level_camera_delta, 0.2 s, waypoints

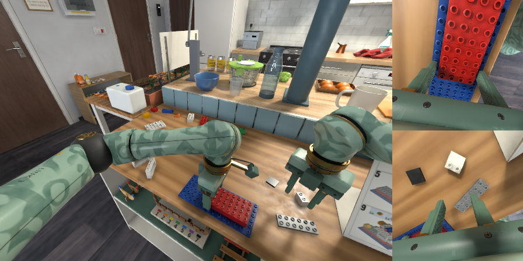R 273 373 234, -1 100 0, 64 0 -77, 45. L 51 418 270, 0 100 0, -52 0 -86, 72. Base. Head 15 35. Camera 447, 0 57 82, 100 0 0

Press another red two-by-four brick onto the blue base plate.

R500500500 L500500500500500500505
